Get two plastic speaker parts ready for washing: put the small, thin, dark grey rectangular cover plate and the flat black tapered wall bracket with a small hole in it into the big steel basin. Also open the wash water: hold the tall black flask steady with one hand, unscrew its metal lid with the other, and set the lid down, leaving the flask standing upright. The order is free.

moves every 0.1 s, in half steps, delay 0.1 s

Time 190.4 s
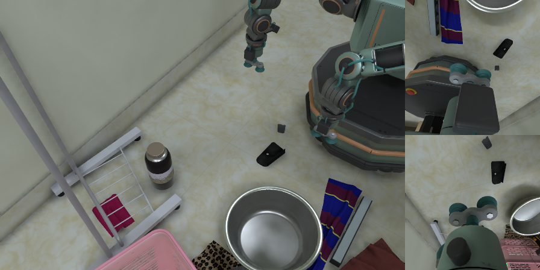C551 R532710496500600499580500440040e557584512 L579719422500600501420500560040e636619404

hold
R500506500 L500506500
R500520500e498518499 L500520500e500518500
R500536500e500536500 L500536500e500536500
R500548500e500546500 L500548500e500548500
R500548500e496548499 L500548500e498548499
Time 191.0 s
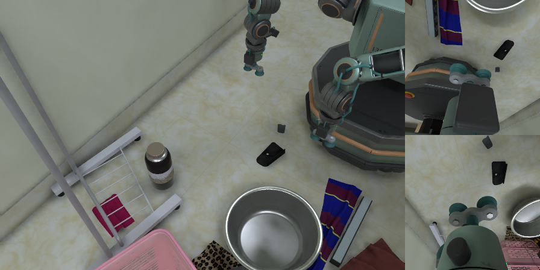C551 R532717496500600499580500440040e556591511 L579725422500600501420500560040e635626404

R500544500e498544499 L500546500e500544500
R500532500e509536503 L500532500e504536501
R500516500e511520504 L500516500
Re505506504 L500502500
hold
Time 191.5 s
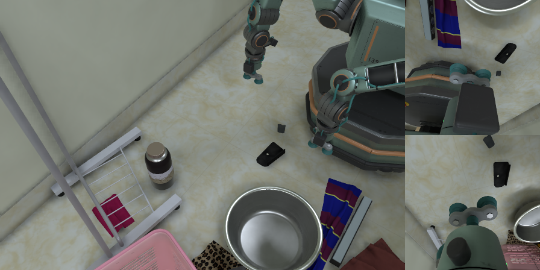C551 R531724496500600499580500440040e557598512 L579732422500600501420500560040e636633404

hold
hold
R506518489500516500500 L517500489
R512540477500534500500 L535500474
R517562464500552500500 L549502462
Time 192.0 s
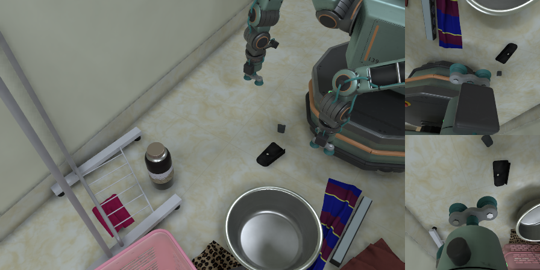C551 R533728494500600499572500431040e554601508 L582732420500600501420500560040e638632401

R522576455500564500500 L555500458
R525584452500570500500 L549500462
R526586450500572500500 L537500473
R528586450500574500500 L520500486
R530584451499574502500
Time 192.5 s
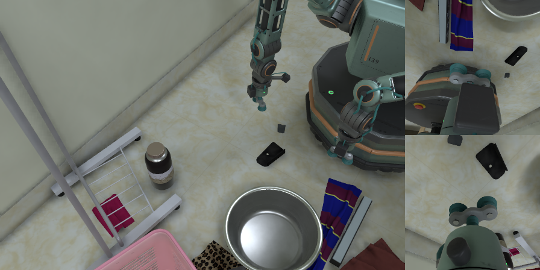C551 R539749482500600500519500402040e542619488 L593732412500600501420499560040e647629394

R531586454499576502500
R533586454499574502500
R532580456498570499500
R531572460498564499500
R523558470500552500500
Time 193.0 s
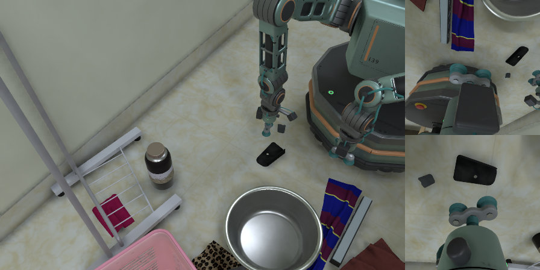C551 R547771470500600500457500410040e539640471 L593732412500600501420500560040e647629394

R516544478499538502500
R508522488497520501500
hold
R500498500500500500500
hold
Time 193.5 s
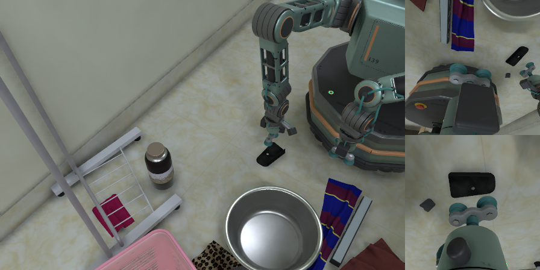C551 R550777467500600500442500419040e539647468 L593732412500600501420500560040e647629394

R500500500
R500504500500500500460
R499522502
R497544501
R496566501
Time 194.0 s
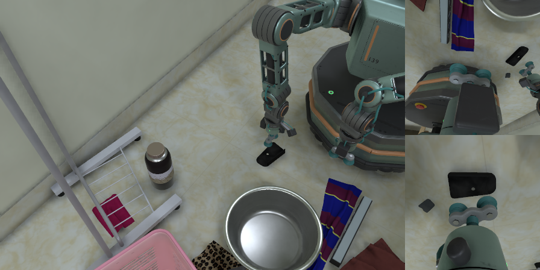C551 R549781467500600500442500419000e538651466 L593732412500600501420500560040e647629394

R497578501
R497576503
R497566501
R498554499
R500544500
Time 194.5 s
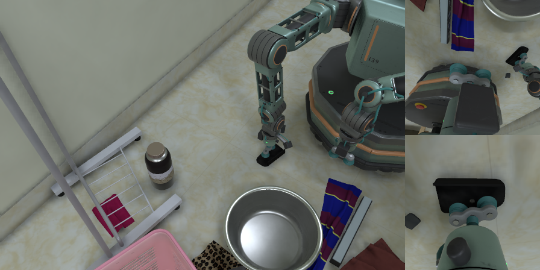C551 R549799467500600500442500419000e536669464 L593732412500600501420500560040e647629394

R500530500
R500520500
R500510500
hold
R500510500
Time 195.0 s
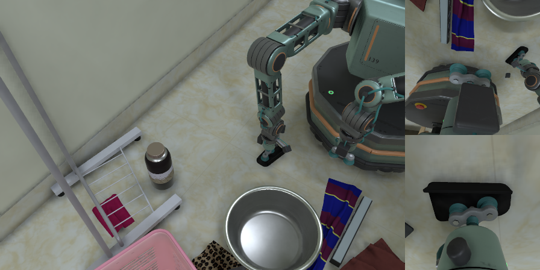C551 R549803467501600500442501419000e536673464 L593732412500600501420500560040e647629394

hold
R500506500
R500484500
R499456497499502502500
R498424487500506500500
R499408474498510499500
R498408453498518499500
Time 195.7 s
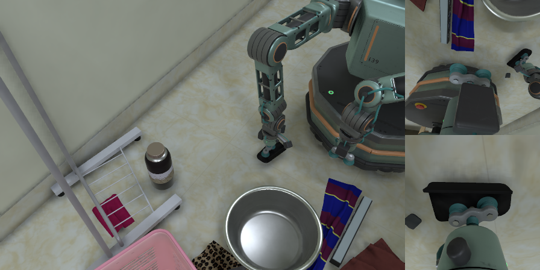C551 R548790465500600499439499421000e536660465 L593732412500600501420500560040e647629394

R495418435500528500500
R496436416500534500500
R494454402497538501500
R494466396496542501500
R493472394496544501500
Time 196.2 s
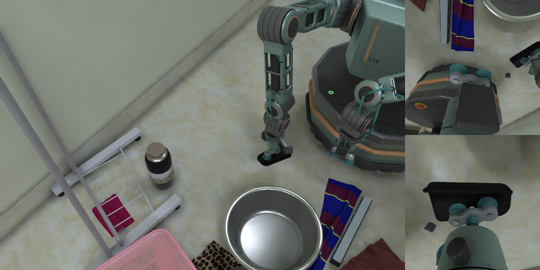C551 R547774443499600497418498443000e543646464 L593732412500600501420500560040e647629394

R493476394496544501500
R494476392496544501500
R495476392496542501500
R495476392496542501500
R493476394496544499500
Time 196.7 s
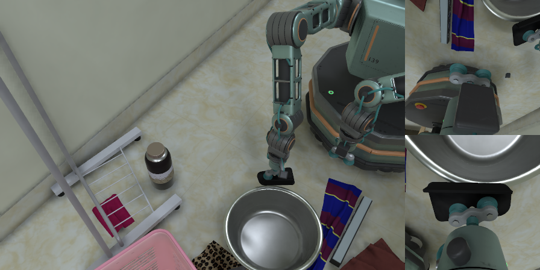C551 R546767415498600495402497479000e548648458 L593732412500600501420500560040e647629394

R493480394496544499500
R493494394494542500500
R496514397494540500500
R496548414496534499500
R497580437496526499500
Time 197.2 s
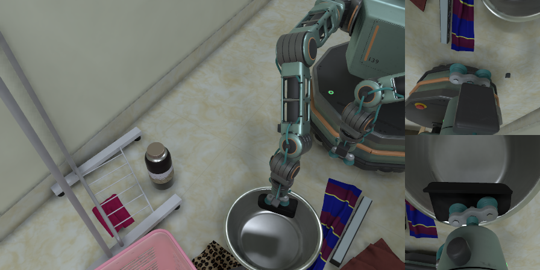C551 R544769388497600493401499516000e556664449 L593732412500600501420500560040e647629394

R497598467497514501500
R498602487
R501594496497500501500
R502582501
R499566502
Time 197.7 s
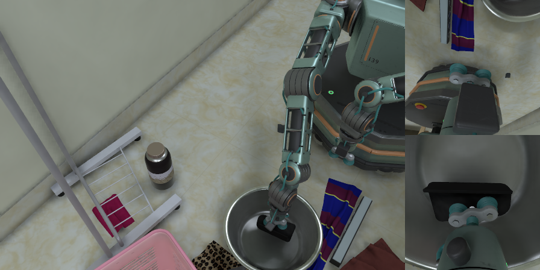C551 R544792384497600492403499523000e563690446 L593732412500600501420500560040e647629394

R499552502
R499538502
R500524500
R500514500
hold
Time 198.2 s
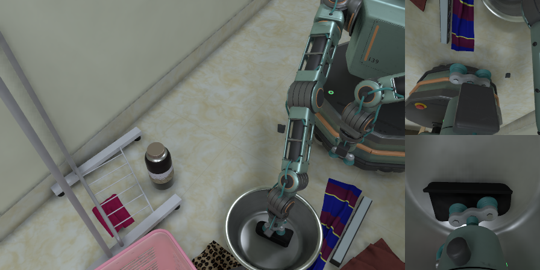C551 R544801384497600492403499523000e566701447 L593732412500600501420500560040e647629394

hold
R500504500499500502530
hold
hold
hold
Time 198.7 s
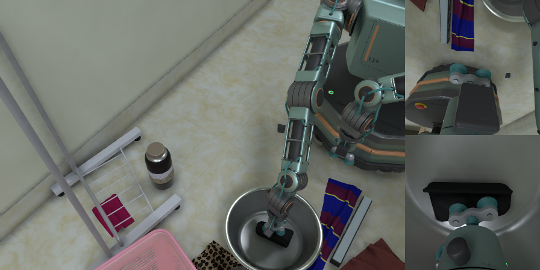C551 R544801384497600491403499523040e566701447 L593732412500600501420500560040e647629394

R502500501
hold
R500496500
R500474500
R497446501
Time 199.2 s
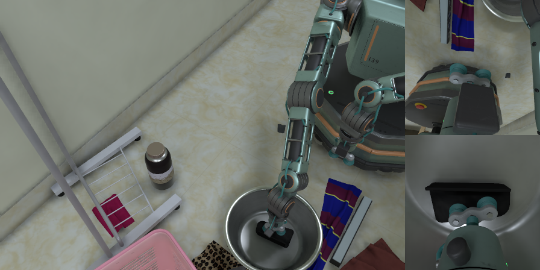C551 R544800384497600491403499523040e565698447 L593732412500600501420500560040e647629394

R499412504e467392492
R502398513503498499500
R505396534503494499500
R512406557504488499500
R518432583505484498500
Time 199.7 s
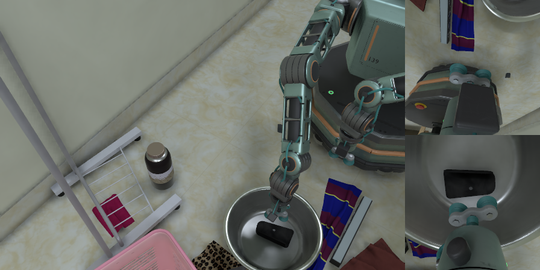C551 R545776390497600492402498518040e555668449 L593732412500600501420500560040e647629394

R522460601506480496500
R524486612506478496500
R525498617506478496500
R525506617506478496500e474462533
R525506617506478496500
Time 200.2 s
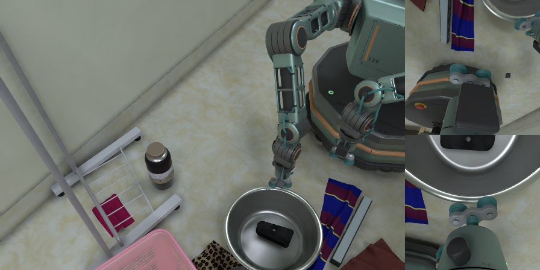C551 R552771418500600495400500499040e546651459 L593732412500600501420500560040e647629394

R525506615505478498500
R525508615506476496500
R525506615506476496500
R525506615504478495500
R525506615504478495500
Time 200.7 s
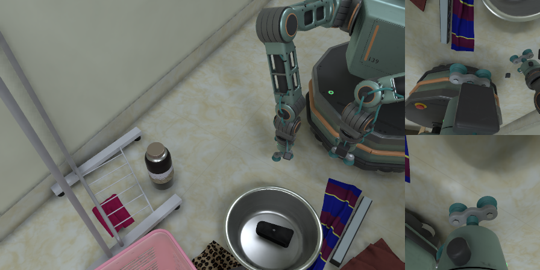C551 R558773448504600499402504479040e539647467 L593732412500600501420500560040e647629394

R523506614504478495500
R524506612504478495500
R526506613504478495500
R526506613504478495500
R526506613504478495500
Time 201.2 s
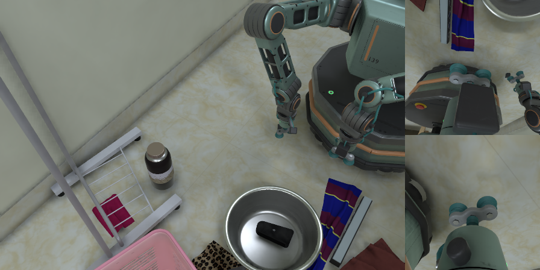C551 R565775478508600503409508460040e532650475 L593732412500600501420500560040e647629394

R525506610504478495500
R524506602501480496500
R518504583501484496500
R513504560501488496500
R506502532
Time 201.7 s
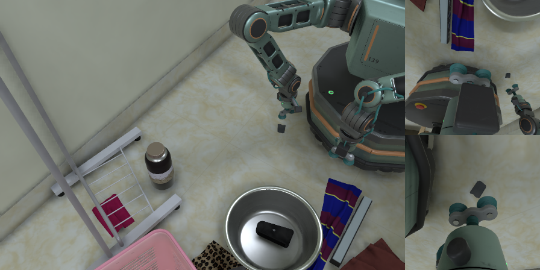C551 R570776501510599506417512446040e522658486 L593732412500600501420500560040e647629394

R502500511
hold
hold
R502522501502500501460
R503546503
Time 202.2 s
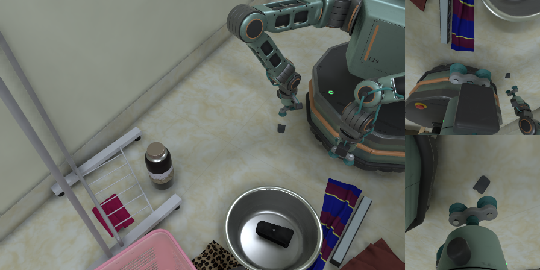C551 R570777503510599506417512446040e522661486 L593732412500600501420500560040e647629394

R504568506
R505574504500498500500
R507572505
R505564504
R503554503
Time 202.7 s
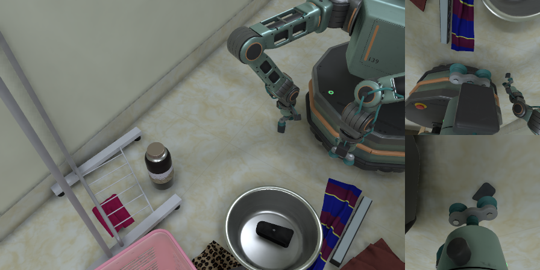C551 R571795504510599508417513445000e522680483 L593732412500600501420500560040e647629394

R503542503
R503530503
R502520501
hold
R500506500
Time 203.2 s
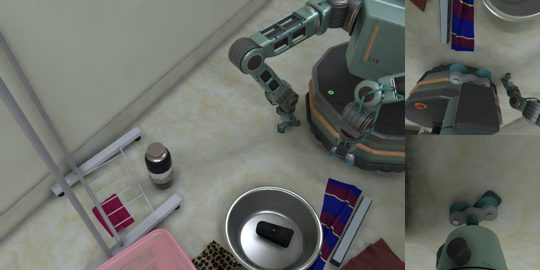C551 R572802505509599507417512445000e523687483 L593732412500600501420500560040e647629394

hold
hold
R499478497
R496448492503504497500
R493424472502512501500
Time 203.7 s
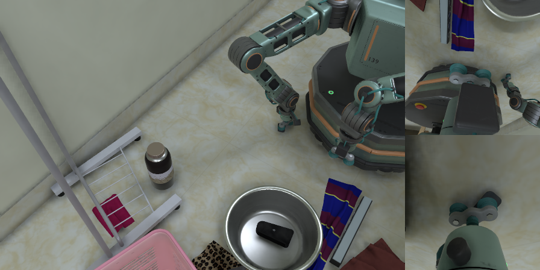C551 R572798504510599507417512446000e522682483 L593732412500600501420500560040e647629394

R486416450502520501500
R478428424502528501500
R474448406499536502500
R471468395499540502500
R468480391499542502500
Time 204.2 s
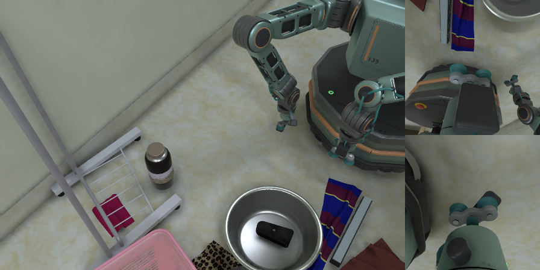C551 R566782484509600504405510470000e527659477 L593732412500600501420500560040e647629394

R469484389499544502500
R469486389499544502500
R470486388500544500500
R469486389498544499500
R469486389498542499500
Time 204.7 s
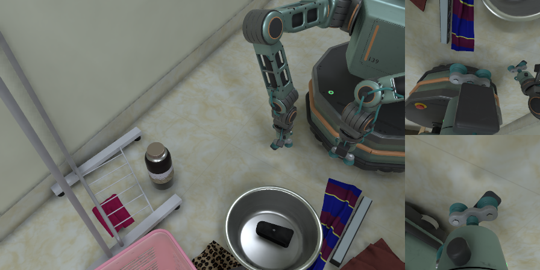C551 R558778455509600500401509509000e533652471 L593732412500600501420500560040e647629394

R469486389498542499500
R469486389498542499500
R469486389498544499500
R469486389498544499500
R469486389498544499500
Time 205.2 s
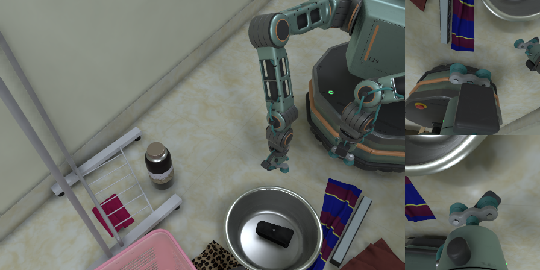C551 R550774426508600496412509546000e537654466 L593732412500600501420500560040e647629394

R471488390496542499500e504546482
R471490390496542499500e498562487
R468504391496542499500e505584480
R471524395496540499500e523600466
R477556415496534499500e537616462
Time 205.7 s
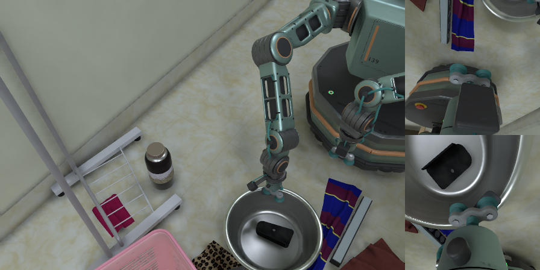C551 R542774397508599492435511575000e541672459 L593732412500600501420500560040e647629394

R484580437498524499500e556624467
R489590464498514499500e557616476
R495586483497506501500e557598482
R498574495e553580489
R501560498e549566492
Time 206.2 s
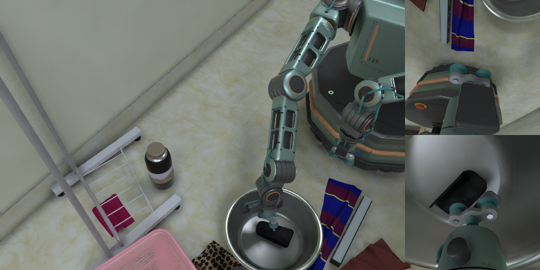C551 R540794389508599491446512583000e556699452 L593732412500600501420500560040e647629394

R501542498e538546494
R501528498e527530497
Re513514498
R498504499
hold
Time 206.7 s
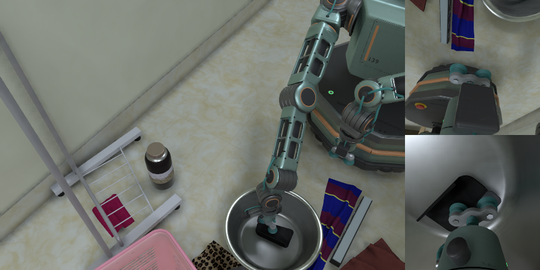C551 R540800389507599491445511583000e562706451 L593732412500600501420500560040e647629394

hold
R500502500498500499530
hold
hold
hold
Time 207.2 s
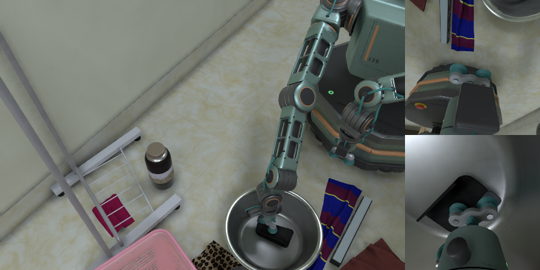C551 R540800389507599490445512583040e562706451 L593732412500600501420500560040e647629394

hold
hold
R500488500
R500464500
R497432501
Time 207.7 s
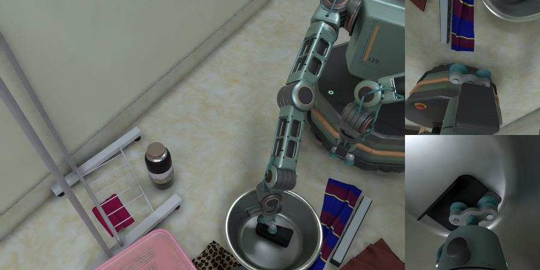C551 R540797389507599490445512583040e558703452 L593732412500600501420500560040e647629394

R494406504499502502500
R482400515494510506500
R466404530487520512500
R449424548481530519500
R439448559473536522500e403490614
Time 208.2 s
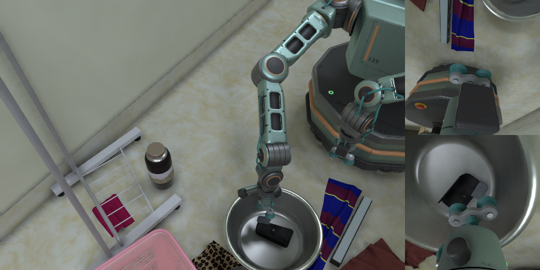C551 R533774394496598481455515588040e534684467 L593732412500600501420500560040e647629394

R432474567467540522500e413552639
R424492571463542521500e432586652
R420500571459542521500e454582649
R422508572457542521500e470570646
R424510573454540518500e482554642
